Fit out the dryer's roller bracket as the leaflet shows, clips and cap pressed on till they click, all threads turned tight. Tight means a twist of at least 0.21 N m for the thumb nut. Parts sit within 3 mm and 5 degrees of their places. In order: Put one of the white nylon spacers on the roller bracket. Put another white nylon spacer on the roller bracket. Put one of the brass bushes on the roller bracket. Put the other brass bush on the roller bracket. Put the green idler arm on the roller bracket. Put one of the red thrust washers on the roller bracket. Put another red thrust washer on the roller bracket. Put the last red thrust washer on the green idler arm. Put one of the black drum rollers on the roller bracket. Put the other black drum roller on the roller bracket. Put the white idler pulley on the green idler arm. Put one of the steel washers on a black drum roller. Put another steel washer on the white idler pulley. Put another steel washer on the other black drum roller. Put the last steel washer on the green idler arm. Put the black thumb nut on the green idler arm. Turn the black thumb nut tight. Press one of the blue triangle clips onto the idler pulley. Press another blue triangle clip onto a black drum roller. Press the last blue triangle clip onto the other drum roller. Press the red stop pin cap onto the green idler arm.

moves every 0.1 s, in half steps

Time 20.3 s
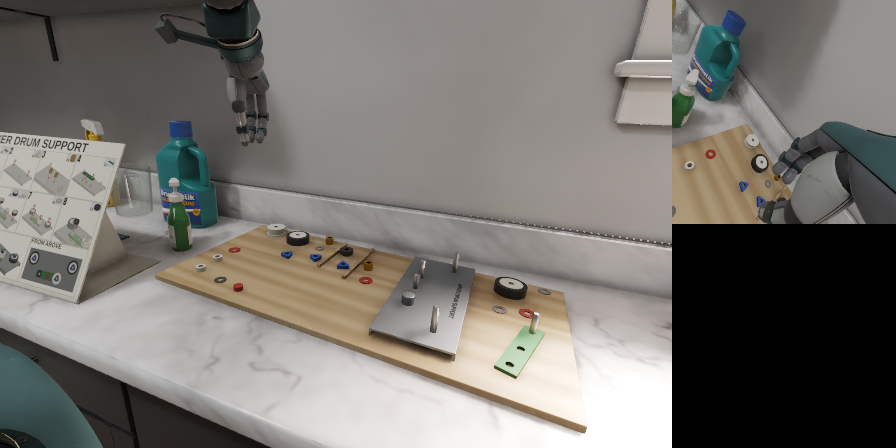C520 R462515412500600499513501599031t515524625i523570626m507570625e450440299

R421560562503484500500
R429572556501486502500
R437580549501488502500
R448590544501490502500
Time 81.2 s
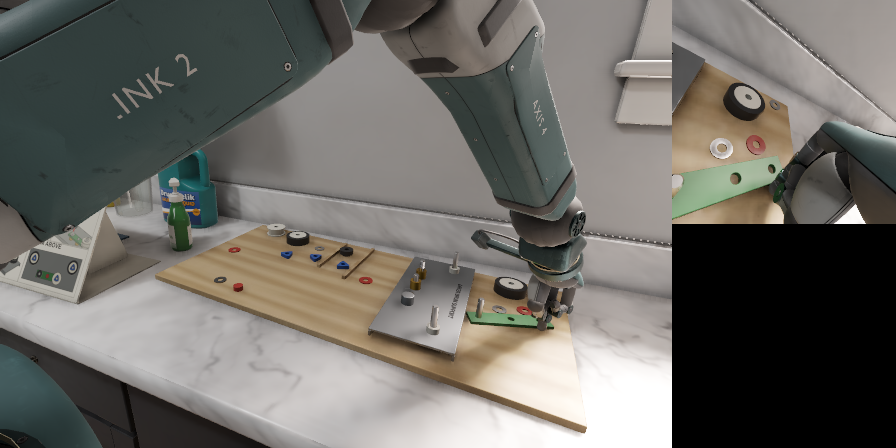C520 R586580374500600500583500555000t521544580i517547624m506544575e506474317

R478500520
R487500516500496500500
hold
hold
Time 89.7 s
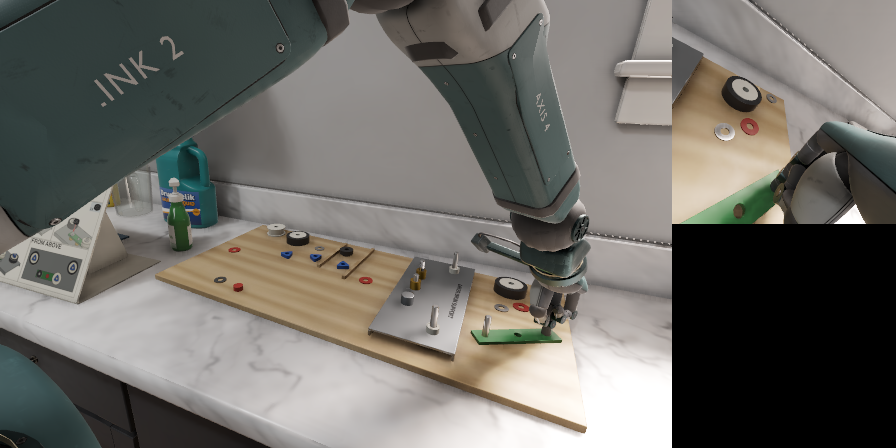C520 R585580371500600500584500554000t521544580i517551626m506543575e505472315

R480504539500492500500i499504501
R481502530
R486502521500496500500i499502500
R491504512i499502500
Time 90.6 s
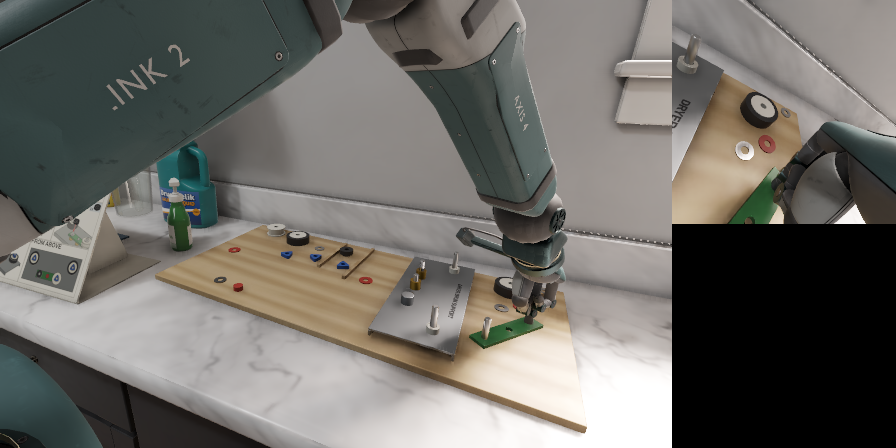C520 R582580377500600500582500558000t521544580i516553626m506544575e504472318

R507502492i500498499
R512502483500504500500i500498499
R517502474500506500500
R515502468500506500500i500498499
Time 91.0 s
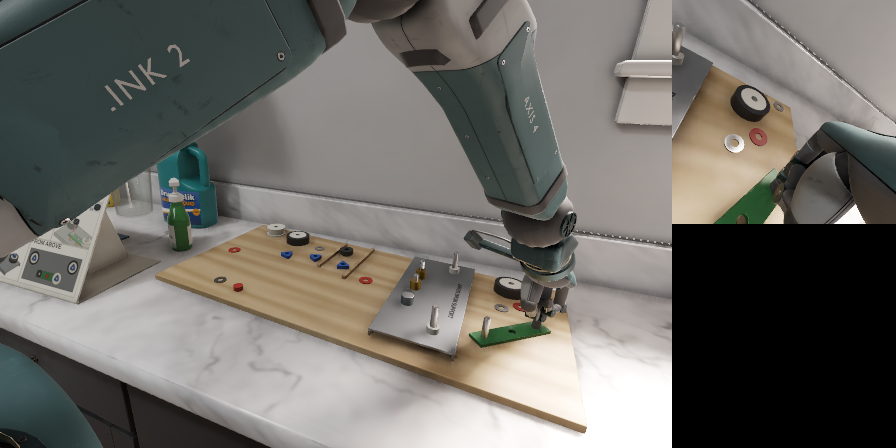C520 R584580373500600500583500555000t521544580i517549624m506544575e505472316

R510502464500506500500i500498500
R506502465498506501500
R504502469498504501500i500498499
R508502478500504500500i500498499
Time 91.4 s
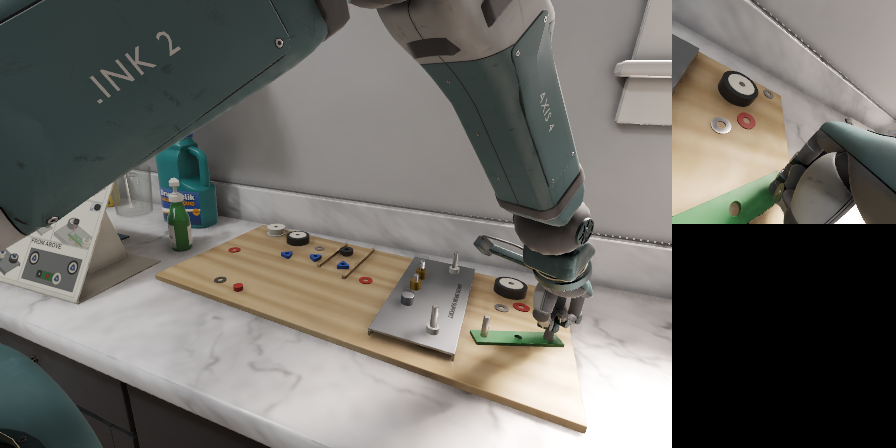C520 R585580367500600500585500552000t521544580i517547624m506544575e505471313

R514502486i500499500
R522500498i499502501
R527500509i499503501
R526502520
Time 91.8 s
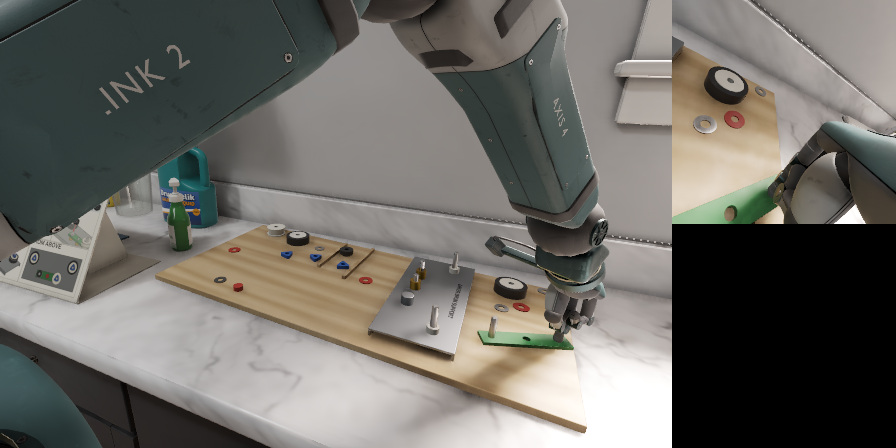C520 R590580367500600500586500551000t521544580i518542622m506544575e507473313

R522500528500498500500i499505502
R517500538500496500500i498507503
R513502539500496500500i498507502
R506504536500496500500i499506502
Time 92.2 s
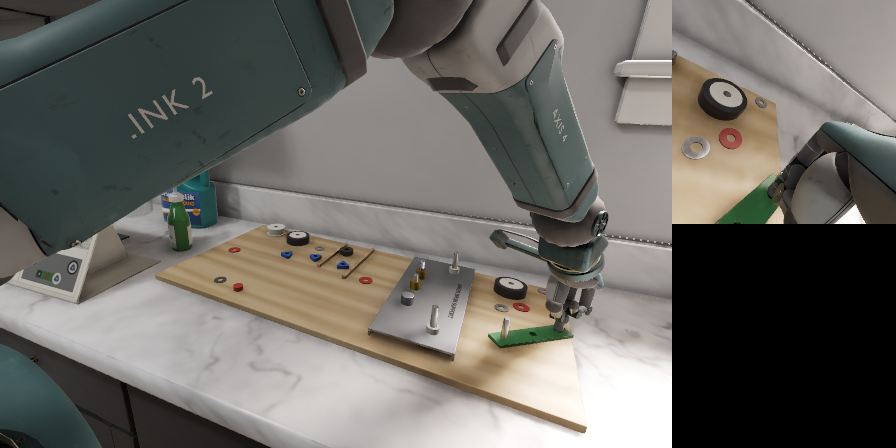C520 R593580373500600500585500553000t521544580i518544623m506544575e509478316

R499502534500496500500
R490502526502496499500
R482504516502496499500i499505502
R475502504i499506502
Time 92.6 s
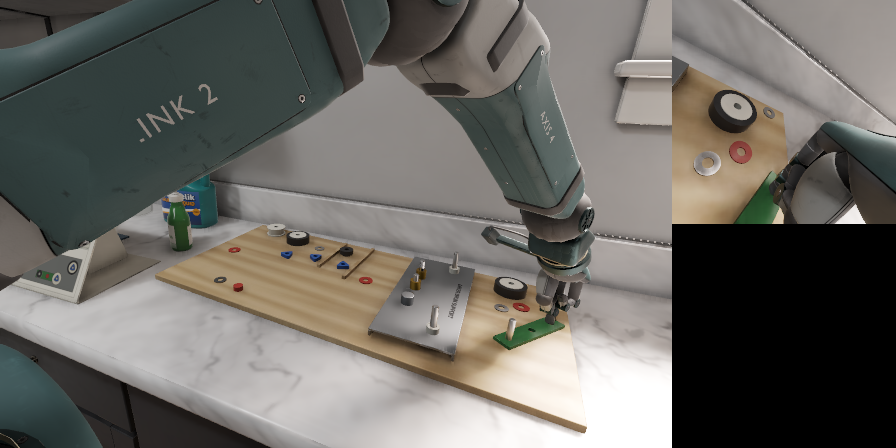C520 R592580378500600500583500555000t521544580i517547624m506544575e508479318

R472502497500498500500i499505501
R466504496498498501500
R465506497498498501500
R470504498498498501500
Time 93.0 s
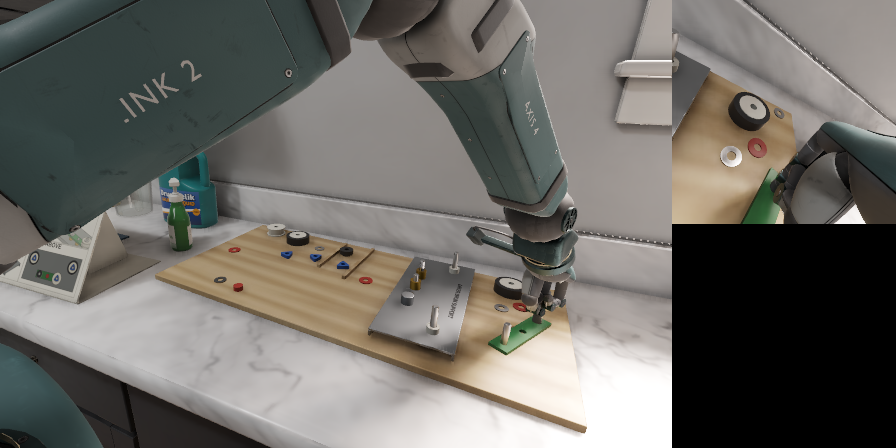C520 R585580378500600500582500557000t521544580i517550625m506543575e506475318

R480504498i500501500
hold
R494504499500500500500i500501500
hold
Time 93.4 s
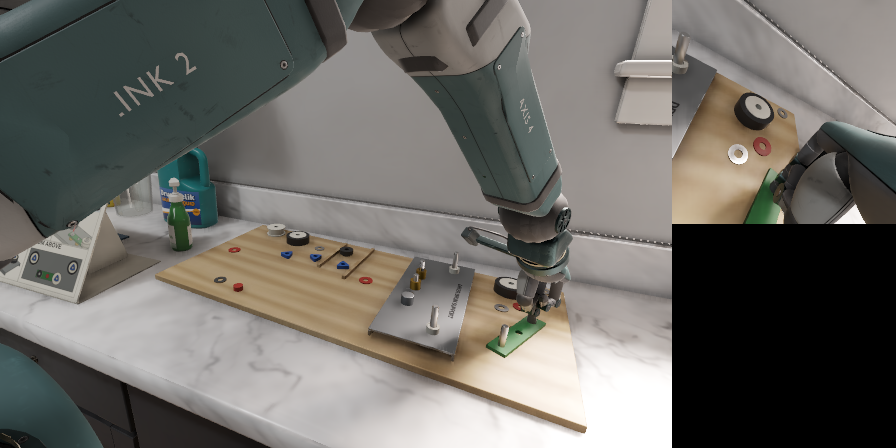C520 R584580377500600501582499557000t521544580i517549625m506543575e505473318

hold
R496494498i500501500
R496480498
R497460500i499501500
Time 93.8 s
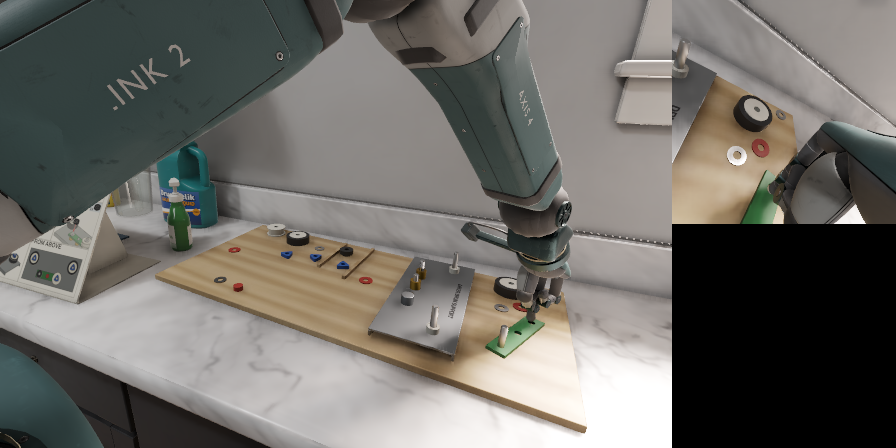C520 R583577377500600500582500557000t521544580i517547624m506544575e504472317

R500446500i499502501
R498448497i500502501
R492460493i500501500
R483476488
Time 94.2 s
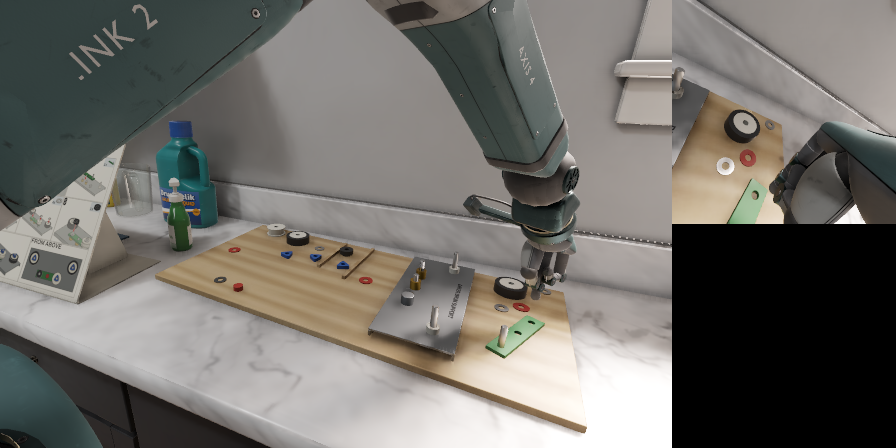C520 R582567376500600500582500557000t521544580i517547624m506544575e500467315

R476490483
R480504485
R489512489i500502501
hold
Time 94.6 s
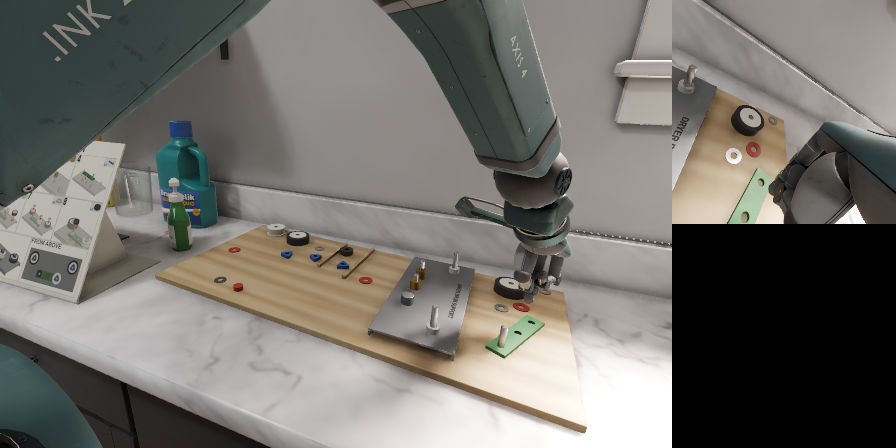C520 R579568373500600500582500557000t521544580i518546624m506544575e498463313

hold
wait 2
Rt499500508i498509502
Rt498491529i497528504
Rt495467542i497541503
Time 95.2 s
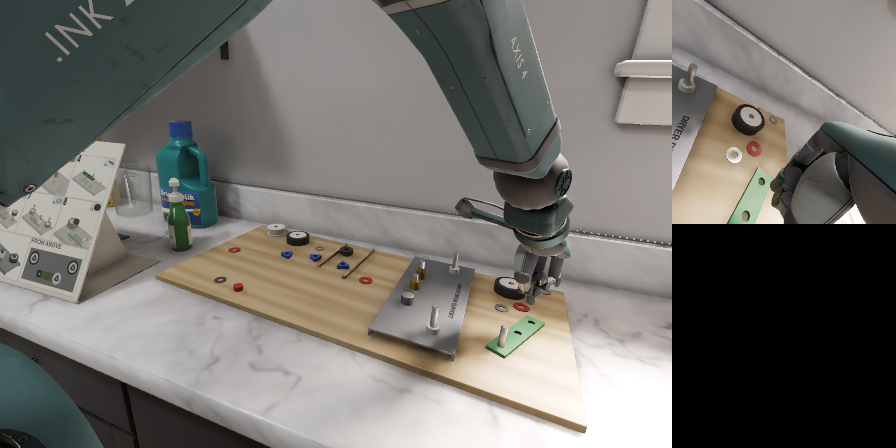C520 R578568373500600500582500557000t520544592i516556627m506544575e498464313

Rt495449533i499546498
Rt496456514i500535495
Rt499473500
hold
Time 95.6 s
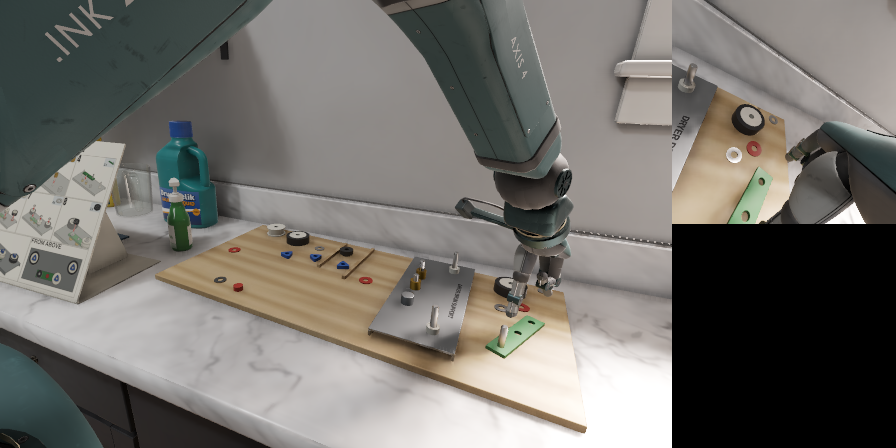C520 R578568373500600500582500557066t515492624i515603625m506544575e498464313

hold
hold
R500498500t499510501i500494502
R500494500t499516500i500489501
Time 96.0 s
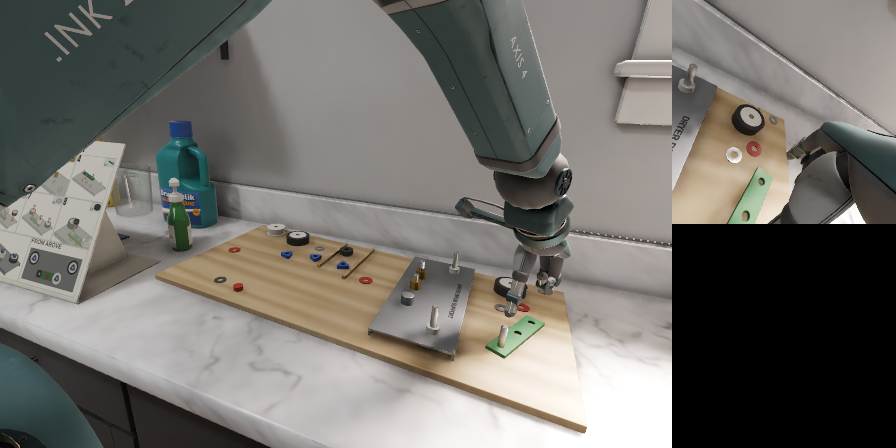C520 R578568373500600500582500557063t515494624i515602625m506544575e498464313

R497488500t499514498i500488501
R495484497t500511492i500489496
R492484493502500499500t501512485i500489488
R491486492503502498500t501510486i501487483
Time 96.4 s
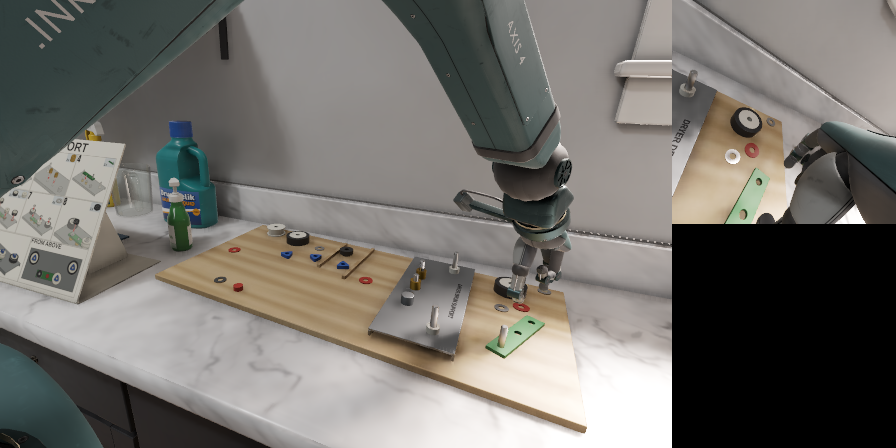C520 R577565372501600501582499557035t516513613i515583617m506544575e496461312

R487492490505502496500t501511490i501490487
R484498487503502495500t501509496i501490494
R482500484503502495500t500505498i499501501m500500499
R479500483505502493500t501508498i501497498m500500497
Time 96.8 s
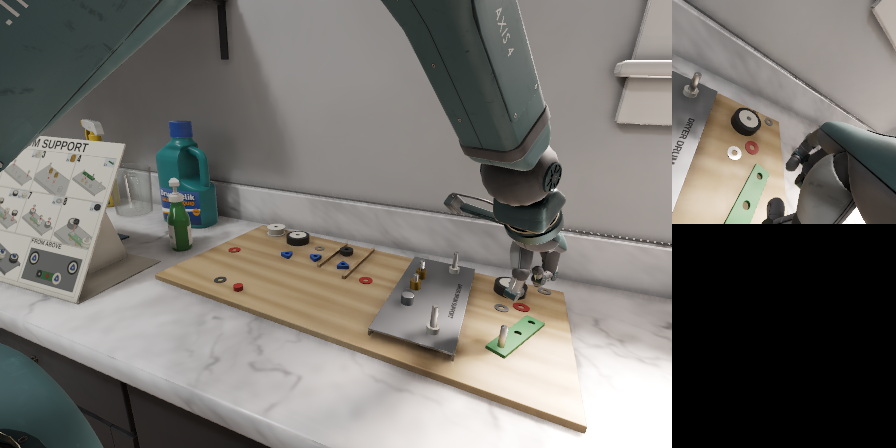C520 R574564370505600504583494556022t517522606i516575609m506544574e494458310

R475500481507502492500t500501500i501496499m501500500
R474500480507502492500m500500501
R477500480506502495500t500497500i500499500
R479502483506502495500t500505498i500495498m500500499
